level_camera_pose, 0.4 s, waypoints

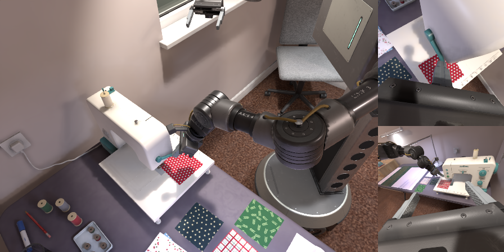R 18 462 942, -29 33 -90, -95 1 31, 110. L -104 721 521, -55 84 1, 1 0 100, 0. Camera 902, -6 74 67, 100 8 0
R504615485471533410405501531110 L474680380445584501501500600000

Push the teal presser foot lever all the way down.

R504616485471533410405501531110 L483666376446584501501500600039
